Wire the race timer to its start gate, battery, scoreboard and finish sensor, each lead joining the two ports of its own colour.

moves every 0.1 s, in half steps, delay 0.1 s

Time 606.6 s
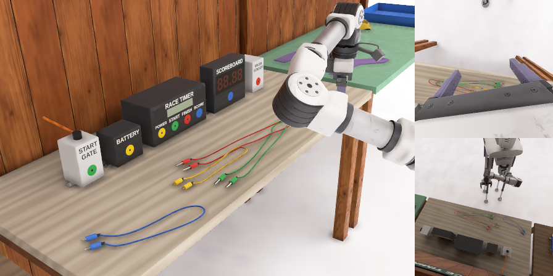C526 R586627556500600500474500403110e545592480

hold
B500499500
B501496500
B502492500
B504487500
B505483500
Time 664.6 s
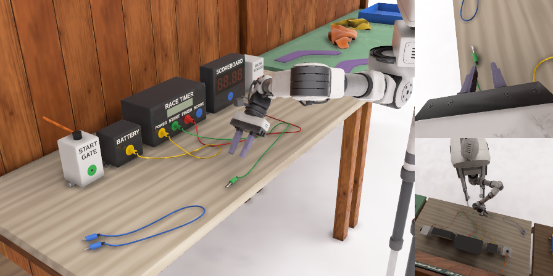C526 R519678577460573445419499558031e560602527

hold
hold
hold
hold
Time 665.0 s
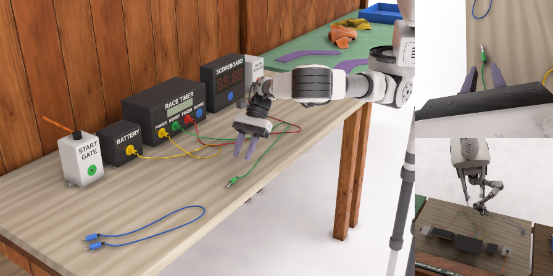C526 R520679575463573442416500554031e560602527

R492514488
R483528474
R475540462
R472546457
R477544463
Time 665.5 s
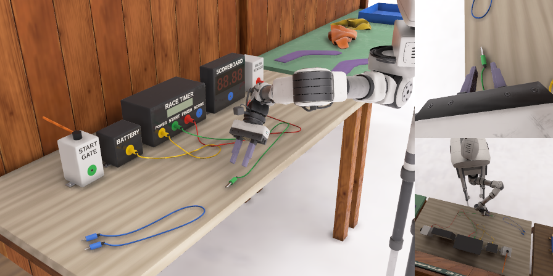C526 R516685570464573442416500554031e561605524

R483538474
R491528486
R495522493
R498512498
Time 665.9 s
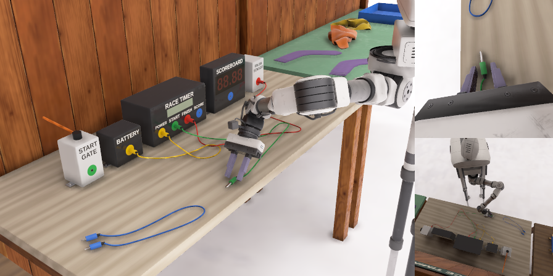C526 R513692565464573442416500554031e561608523

hold
hold
R500504500502500500469
hold
hold
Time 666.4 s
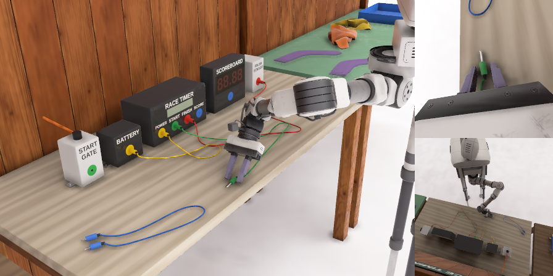C526 R513692565463573442416500554031e561608523

hold
hold
hold
hold
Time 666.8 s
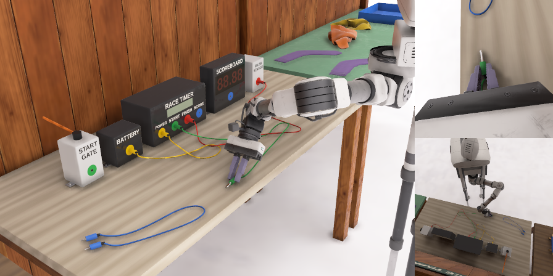C526 R514692565464573442416500554013e562608523

hold
R498486502
R498464502
R498436500
R500424500
R500432500
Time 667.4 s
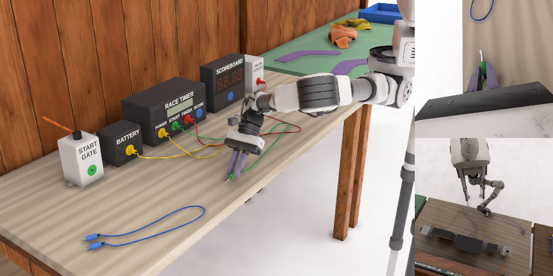C526 R513683565463573443416500554013e565602521

R500452500
R500474500
hold
hold
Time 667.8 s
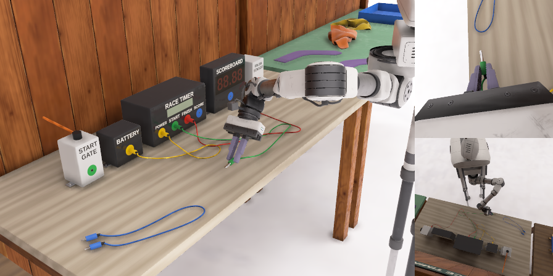C526 R513675565463573443416500554013e567598521

hold
hold
B501501500
B507506500
B518515500
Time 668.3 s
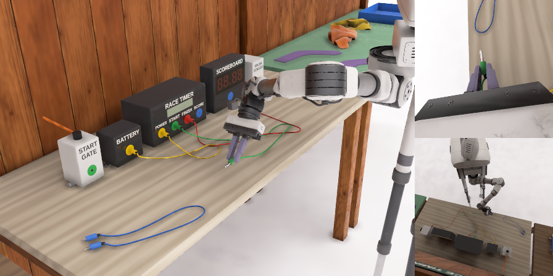C526 R513675564463573443416500554013e566598521

B531524500
B539531501
B540532501
B535528500
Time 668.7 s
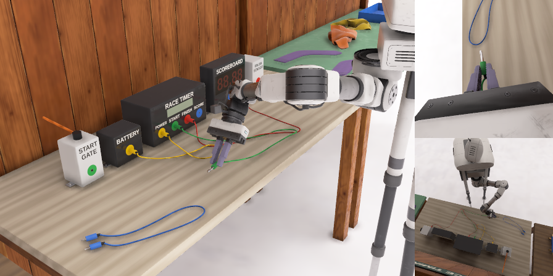C526 R496675556464573443416500554013e550598513

B525519500
B511509500
hold
hold
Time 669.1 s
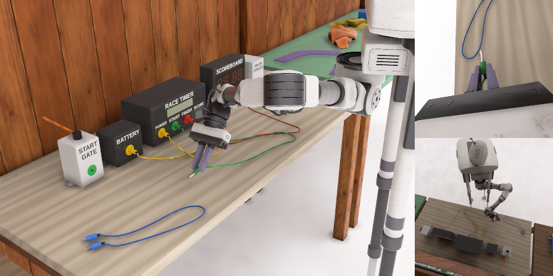C526 R488675553464573443416500554013e542598509

hold
hold
hold
hold
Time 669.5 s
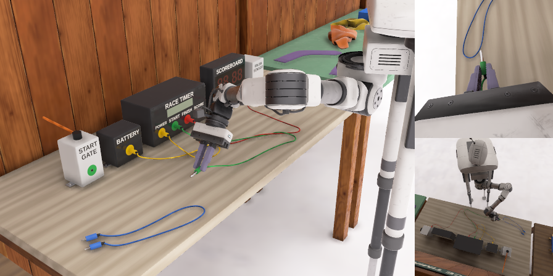C526 R489675553463573443416500554013e542598510

hold
hold
R484500501500510500500
R463502502500524500500
R434504503500542500500e514516480
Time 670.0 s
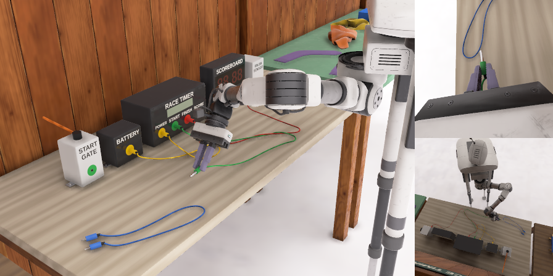C526 R487675553461573444418500557013e543598509

R411506504500556500500e524532462
R392506506500570500500
R380506508500580502500
R374506509500584502500
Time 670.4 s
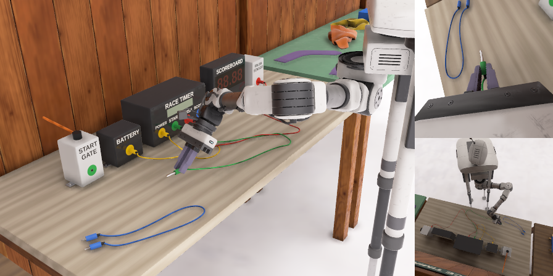C526 R468676554443574464448501585013e547603503

R376506509502584502500
R382506508502580500500e503510495
R392506506502574500500
R405502507502564502500
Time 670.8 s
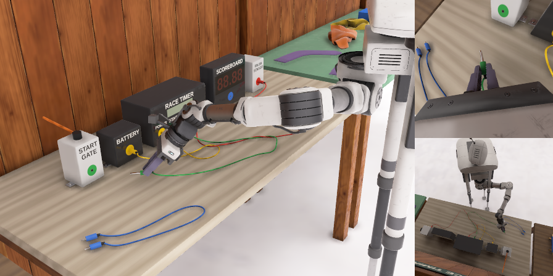C526 R444678556433574501502500600013e548606502

R417502507502556502500
R425502509500548502500
R432508512500546502500
R439514518500544502500
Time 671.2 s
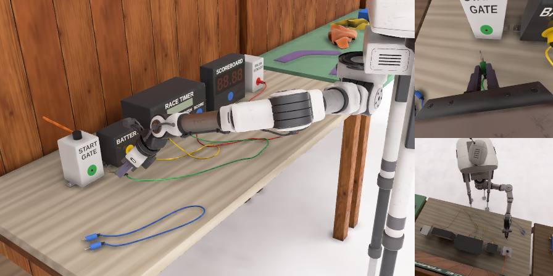C526 R427679558438574526539500592013e541614505

R451518520500538502500
R465516523500530502500
R480512516500518502500
hold
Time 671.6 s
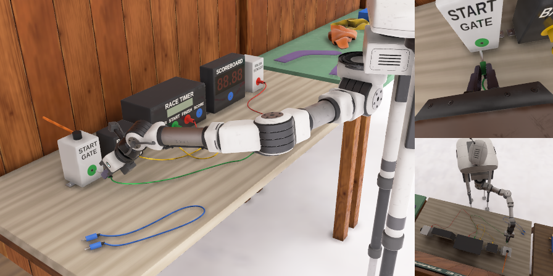C526 R418682563446573541560500580013e535628511

hold
R500500500
hold
hold
hold
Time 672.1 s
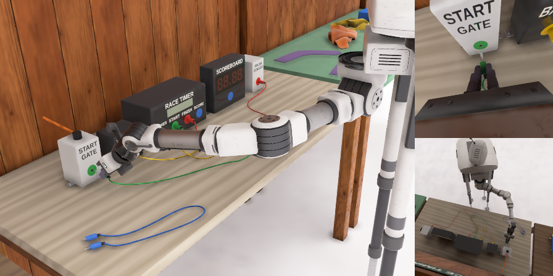C526 R417683563446573542561500579013e534628511

R493504507500502500500
R483508511
R480508516500502500500
R481502514
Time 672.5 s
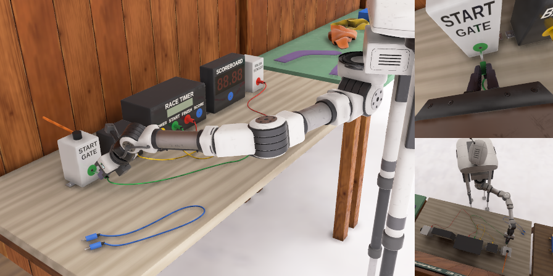C526 R415684565447573543562500578013e532630514

R483498515
R485500511
R490500508
hold
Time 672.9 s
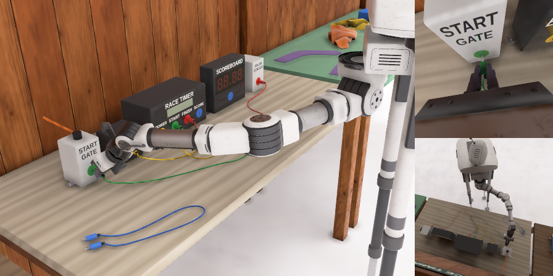C526 R412684567447573543562500578013e530630517

R498500502
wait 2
R491500506
R481500512
R476500517
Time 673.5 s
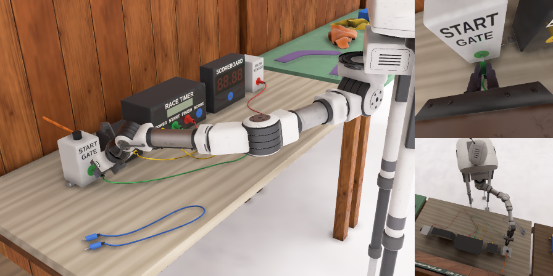C526 R412684567447573543562500578013e529630518

R476500519
R468500524
R468500524
R476500517501500504500
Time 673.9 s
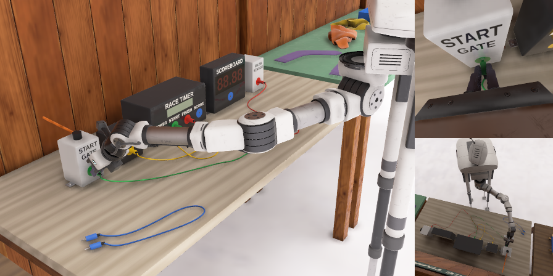C526 R408684570448574542562499578013e525631524

hold
hold
R486500509
R493500505
R498500502
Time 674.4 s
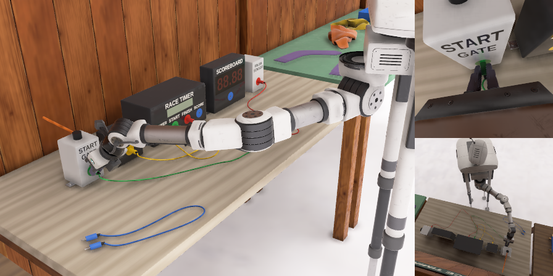C526 R408684570448575542563499578013e526631524

R500500498
R502498498
hold
hold
